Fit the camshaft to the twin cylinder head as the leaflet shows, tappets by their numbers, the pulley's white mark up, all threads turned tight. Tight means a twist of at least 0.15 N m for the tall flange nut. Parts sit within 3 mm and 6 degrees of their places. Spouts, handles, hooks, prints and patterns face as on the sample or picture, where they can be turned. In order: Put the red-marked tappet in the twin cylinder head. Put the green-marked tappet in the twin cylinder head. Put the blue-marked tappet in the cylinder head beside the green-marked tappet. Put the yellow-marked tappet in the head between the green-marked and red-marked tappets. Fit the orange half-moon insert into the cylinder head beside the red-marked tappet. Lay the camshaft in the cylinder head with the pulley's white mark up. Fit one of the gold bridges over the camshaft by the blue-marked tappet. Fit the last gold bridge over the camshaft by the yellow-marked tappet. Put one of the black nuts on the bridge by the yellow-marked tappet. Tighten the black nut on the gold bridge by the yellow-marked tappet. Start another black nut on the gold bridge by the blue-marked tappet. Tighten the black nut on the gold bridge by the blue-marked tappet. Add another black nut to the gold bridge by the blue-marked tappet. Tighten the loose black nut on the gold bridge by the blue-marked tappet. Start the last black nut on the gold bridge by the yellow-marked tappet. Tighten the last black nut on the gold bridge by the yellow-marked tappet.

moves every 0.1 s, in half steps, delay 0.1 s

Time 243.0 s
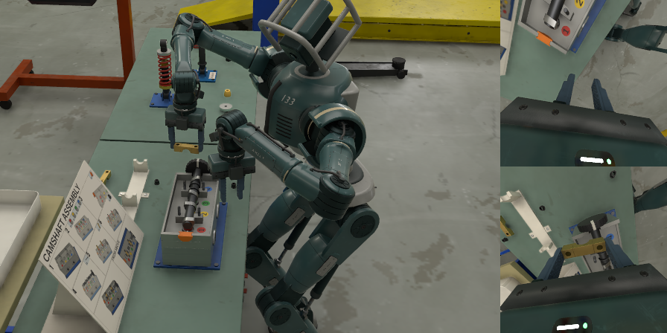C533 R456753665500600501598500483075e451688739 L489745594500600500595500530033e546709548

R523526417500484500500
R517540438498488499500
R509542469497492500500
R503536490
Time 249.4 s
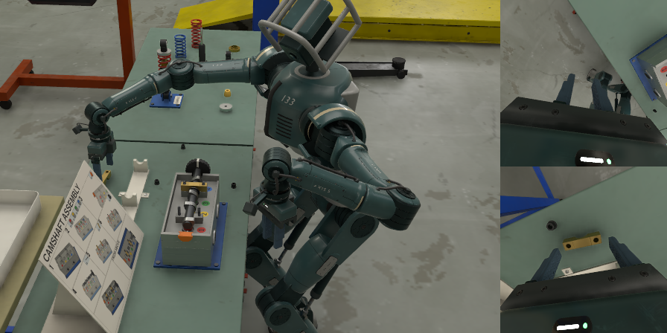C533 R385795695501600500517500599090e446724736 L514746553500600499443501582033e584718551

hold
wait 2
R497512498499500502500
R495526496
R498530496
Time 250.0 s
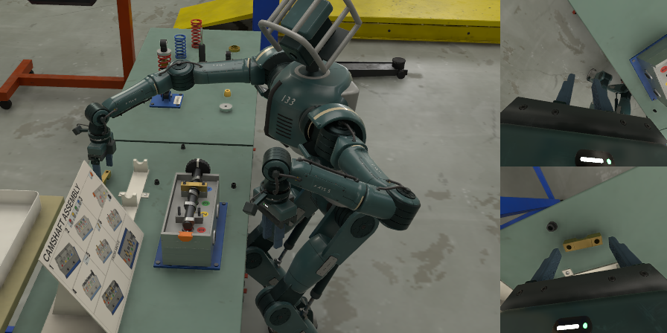C533 R384797695500600500517500599090e446725736 L514746553500600499443501582033e584718551

R500526497
R500516500
hold
R500500500
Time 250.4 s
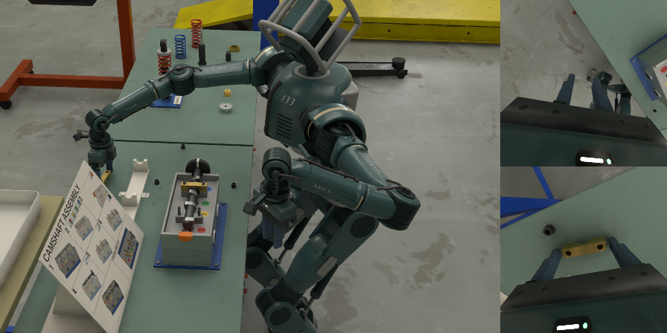C533 R384801695500600499517501599090e446728734 L514746553500600499443501582033e584718551

R500500500500500500481
hold
hold
hold
hold
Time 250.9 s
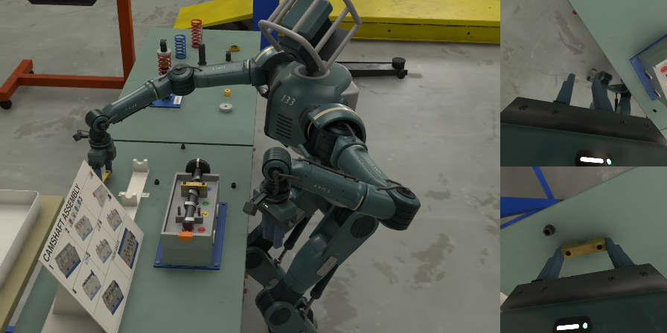C533 R384801695500600499517501599075e446728734 L514746553500600499443501582033e584718551

R500500500500500500493
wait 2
R500484500500502500500
R504466495500504500500
R519448479500514500500
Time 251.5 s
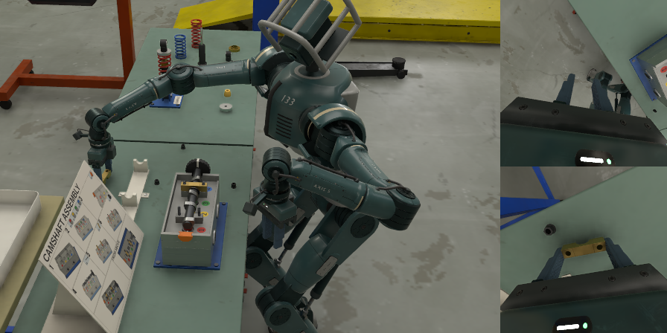C533 R384799695500600500518500598075e446727734 L514746553500600499443501582033e584718551

R536438460500526500500
R550436445500534500500
R560442435500536500500e500454503
R563448430498536499500
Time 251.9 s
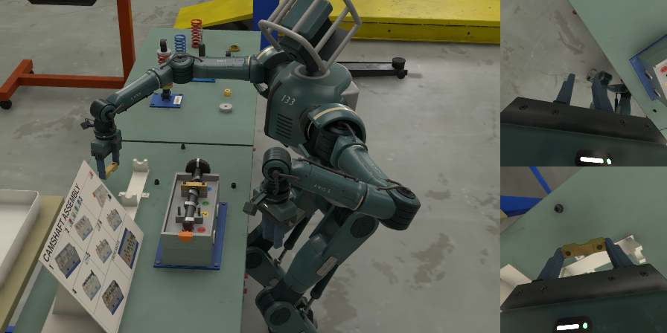C533 R392786685499600500537500593075e445720738 L514746553500600499443501582033e584718551

R567450428498536499500
R567454428500536497500
R567458425501536498500
R567460425500538500500
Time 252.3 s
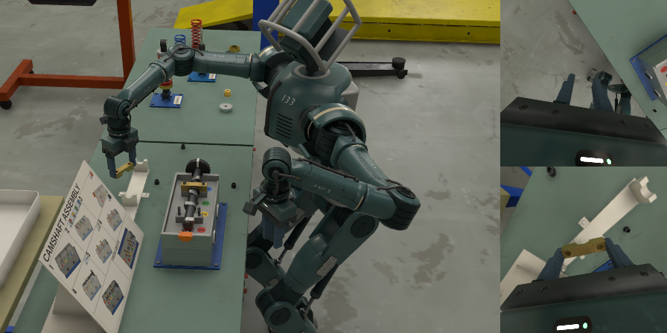C533 R407776671500600500560500580075e446712735 L514746553500600499443501582033e584718551

R569460427500538500500
R570462425498538499500
R571464423498536499500
R570466425500536500500e513470447
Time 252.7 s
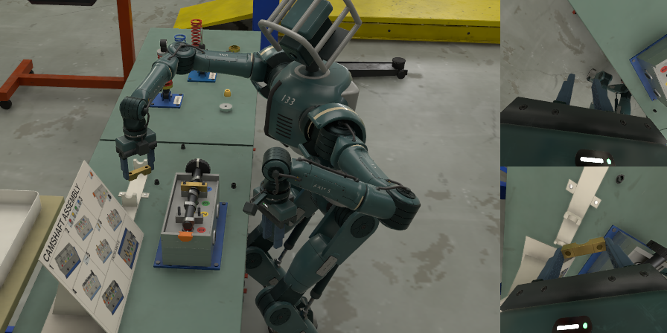C533 R422768655500600500580500561075e446706727 L514746553500600499443501582033e584718552

R571466423500536500500e516470439
R572468422498536499500e519474439
R570472425498536499500
R570474425500536500500
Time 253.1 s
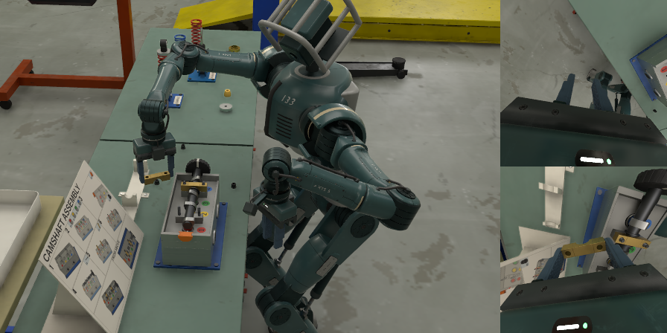C533 R437761639500600500593500538075e450700714 L514746553500600499443501582033e584718551

R574478423500536500500
R572482422500536500500
R571490423498536499500
R559506439498530499500
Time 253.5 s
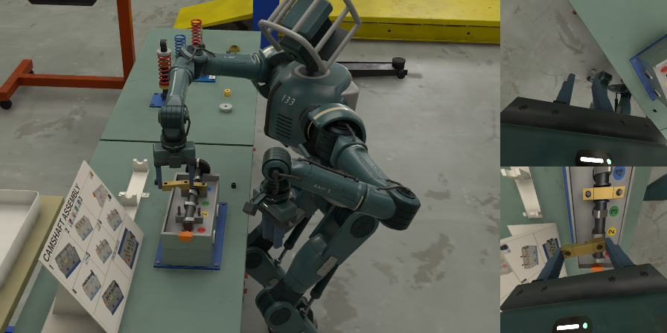C533 R453757623500600501599500512075e457697699 L514746553500600499443501582033e584718551

R542518454500524500500
R522528474500514500500
R507530490
R500522500
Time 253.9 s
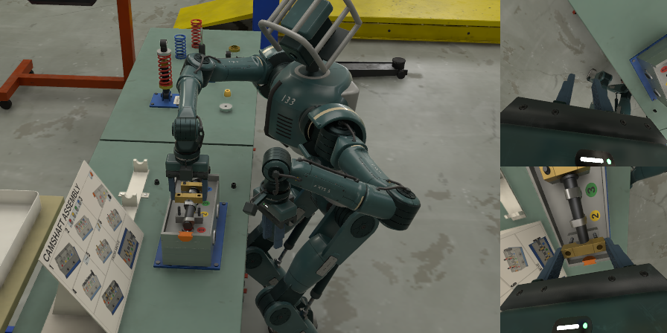C533 R461761614500600501600500497075e462699689 L514746553500600499443501582033e584718551

R499512502
R500504500500502500500
hold
R502500501500500500500
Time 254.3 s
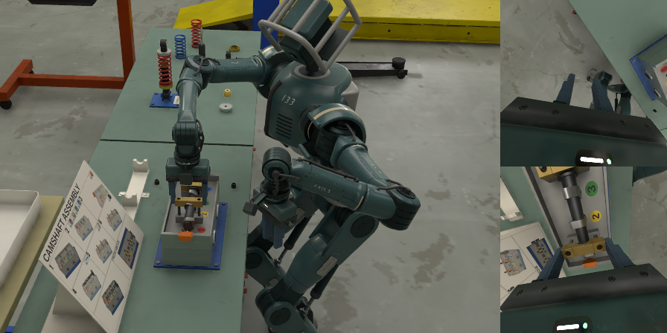C533 R461763614500600501600500496075e462701689 L514746553500600499443501582033e584718552

hold
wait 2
R498502499
R498504499
R498508499
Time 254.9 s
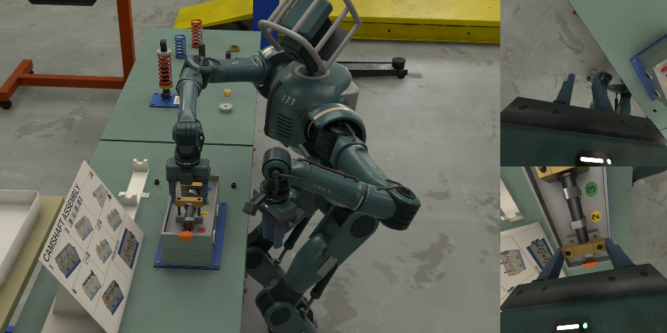C533 R461764614500600500600500496075e462701689 L514746553500600499443501582033e585718552

R500510500
R500512500
R500510500
R500510500
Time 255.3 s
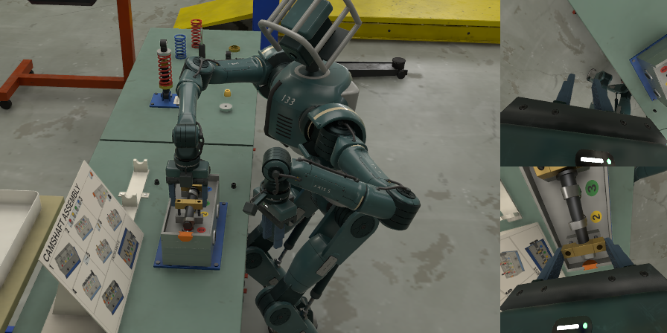C533 R461766614500600501600500496075e461702689 L514746553500600499443501582033e585718552

R500512500
R500512500
R500510500
R500510500
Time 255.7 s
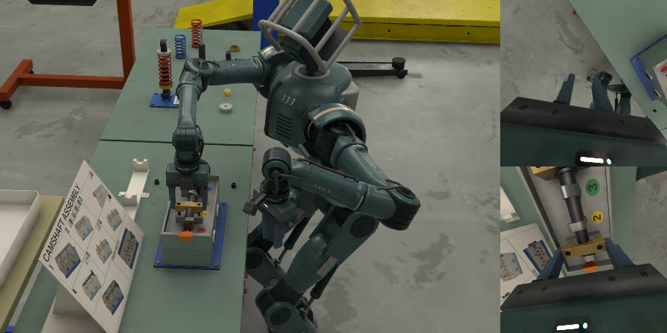C533 R461768614500600500600500496075e461703689 L514746553500600499443501582033e585718552

R500512500
R500512500
R500510500
R500510500
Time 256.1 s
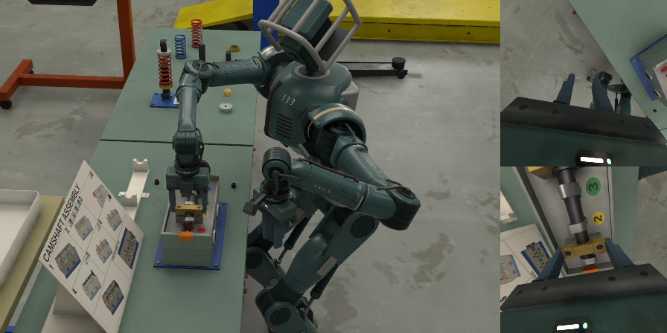C533 R461771614500600501600500496075e461704689 L514746553500600499443501582033e584718552

R500508500
R500506500
hold
hold
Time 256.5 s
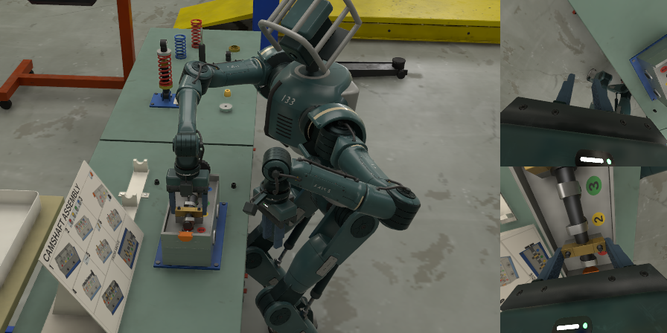C533 R461772614500600500600500496075e461705688 L514746553500600499443501582033e584718552

R500504500500500500510
R500504500500500500508
hold
hold
